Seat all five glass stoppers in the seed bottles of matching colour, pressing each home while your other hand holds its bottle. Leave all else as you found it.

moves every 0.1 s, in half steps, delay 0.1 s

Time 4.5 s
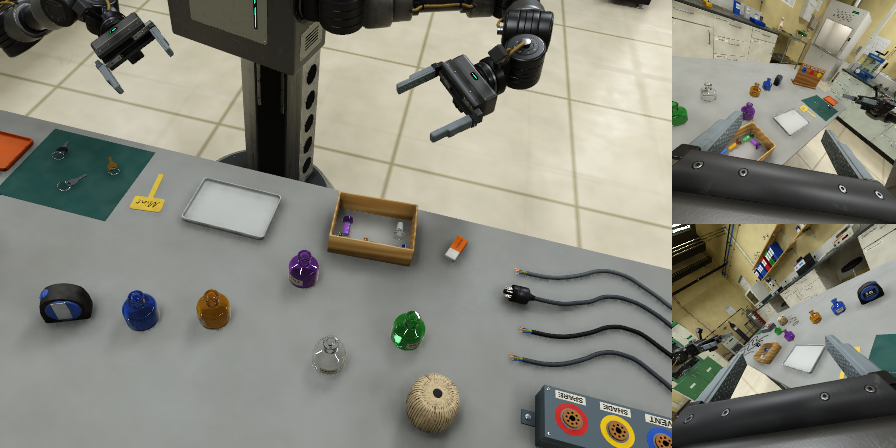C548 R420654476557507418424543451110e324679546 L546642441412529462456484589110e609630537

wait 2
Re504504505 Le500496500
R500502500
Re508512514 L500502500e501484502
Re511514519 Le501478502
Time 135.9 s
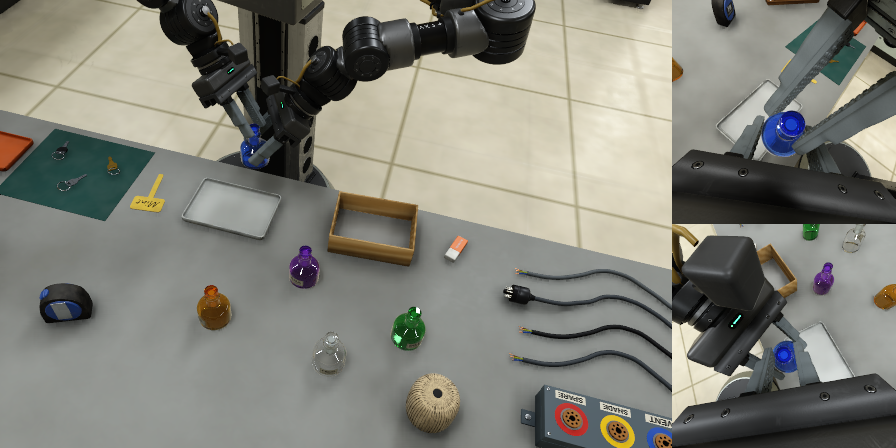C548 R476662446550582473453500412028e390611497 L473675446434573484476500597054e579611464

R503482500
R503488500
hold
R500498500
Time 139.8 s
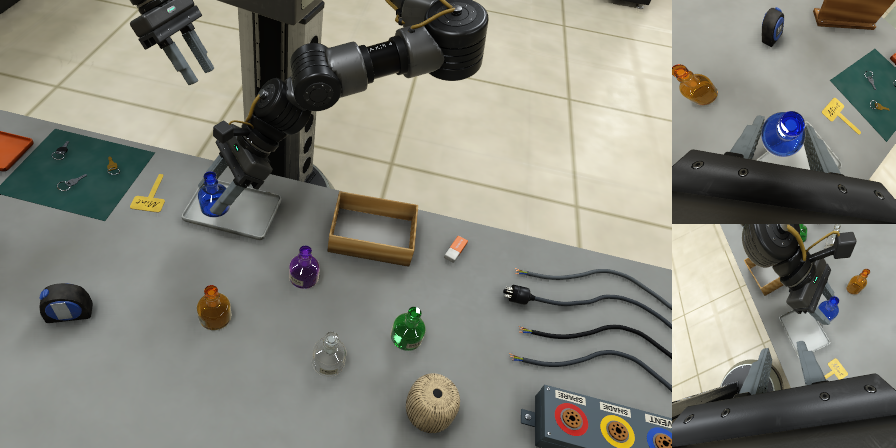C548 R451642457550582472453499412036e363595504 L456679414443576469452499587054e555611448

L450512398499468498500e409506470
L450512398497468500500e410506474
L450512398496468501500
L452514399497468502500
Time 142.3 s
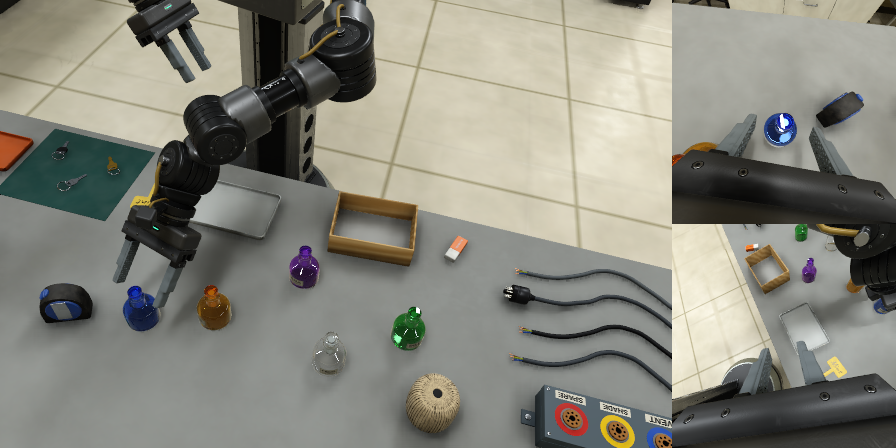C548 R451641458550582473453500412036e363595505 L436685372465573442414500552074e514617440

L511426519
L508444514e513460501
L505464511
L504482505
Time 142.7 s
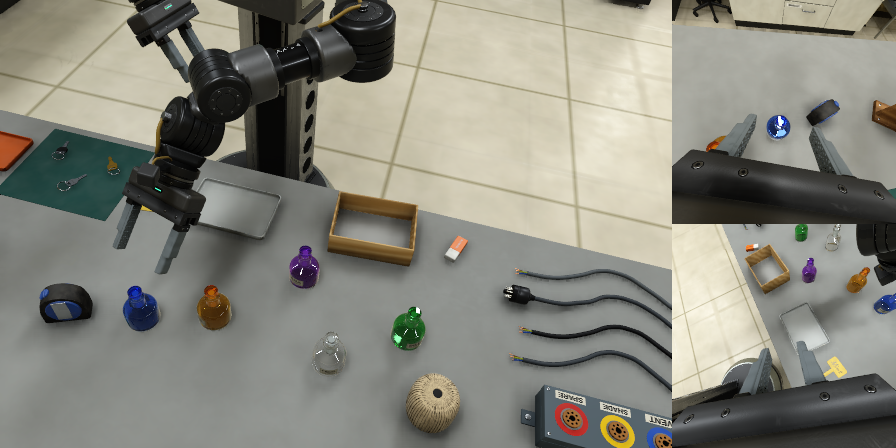C548 R451641458550582473453500412036e363595505 L438669376465573442414500552074e519607440

hold
hold
hold
hold
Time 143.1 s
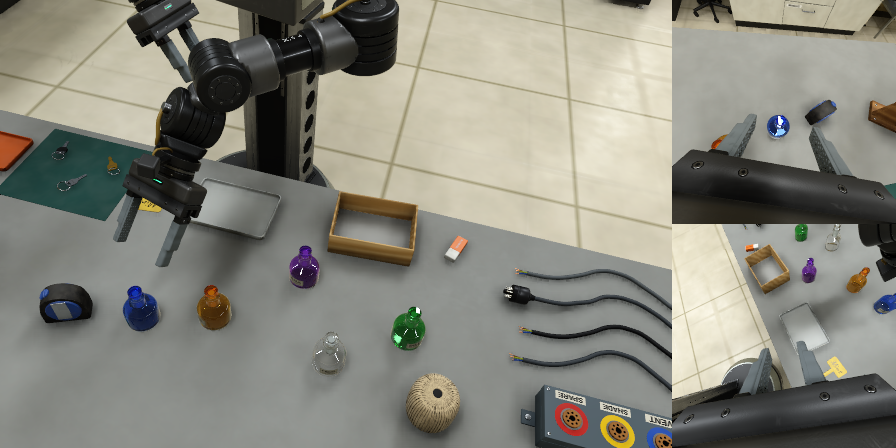C548 R451641458550582473453500412036e363595505 L438667376465573442414500552074e520606440

hold
hold
hold
hold
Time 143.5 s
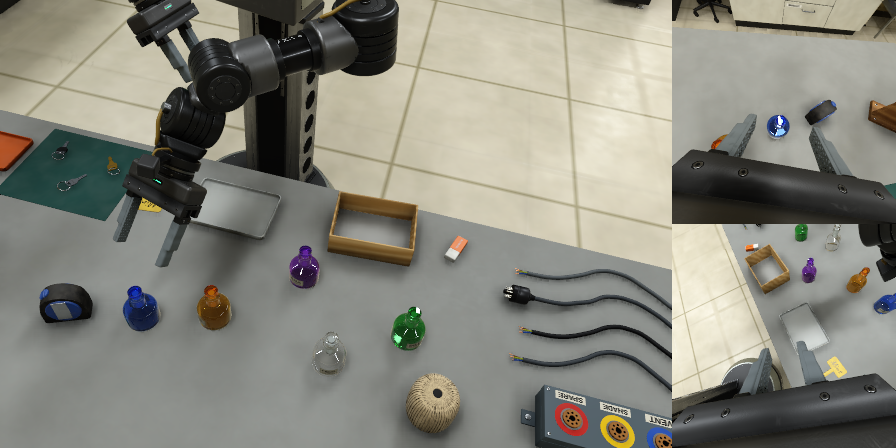C548 R451641458550582473453500412036e363595505 L438667376465573442414500552074e520606440

hold
hold
hold
hold
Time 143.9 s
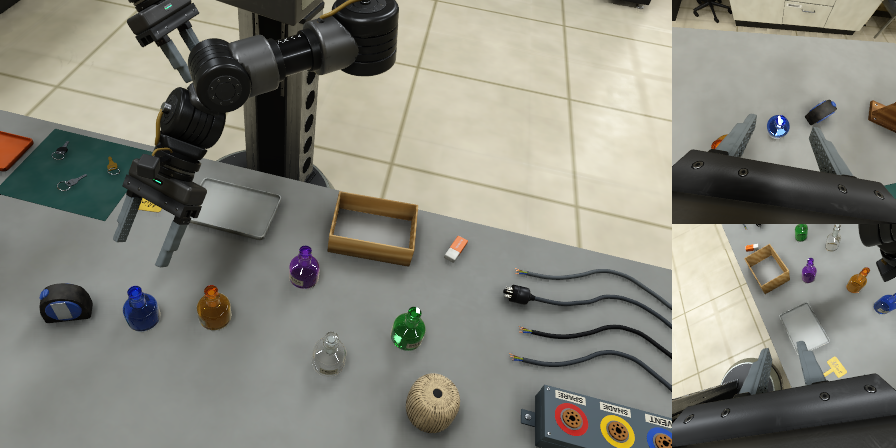C548 R451641458550582473453500412036e363595505 L438667376465573442414500552074e520606440

done
